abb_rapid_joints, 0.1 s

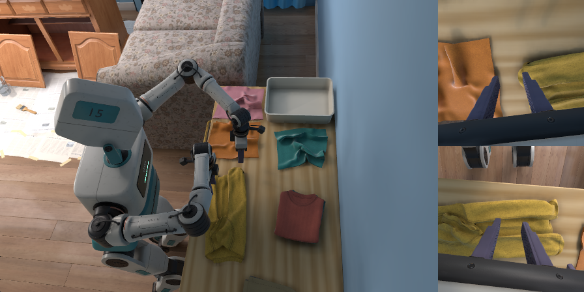R joints 101 3 -99 98 -80 81 -76, 356 60 102, 0 0 -100, 18 98 0, 42. L joints 107 41 -116 93 -74 79 49, 478 229 87, -8 0 -100, 3 -100 0, 46. Torso joints 306. Base. Camera 573 -770 1493, -11 60 -79, 99 3 -11
T_ROB_R: MoveAbsJ [101.3,2.7,-98.8,98.1,-79.9,80.6,-76.2], vmax, fine, tool0;
T_ROB_R: g_MoveTo 41.7;
T_ROB_L: MoveAbsJ [107.5,40.9,-115.8,93.3,-74.1,78.6,48.8], vmax, fine, tool0;
T_ROB_L: g_MoveTo 46.3;
Set_torso [305.5];
Set_base [0.0,0.0,0.0];

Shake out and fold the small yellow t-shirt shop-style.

T_ROB_R: MoveAbsJ [101.2,2.5,-98.8,97.8,-80.0,80.6,-76.6], vmax, fine, tool0;
T_ROB_L: MoveAbsJ [107.4,37.8,-116.1,91.3,-73.2,77.6,47.6], vmax, fine, tool0;
Set_base [0.0,0.0,2.0];
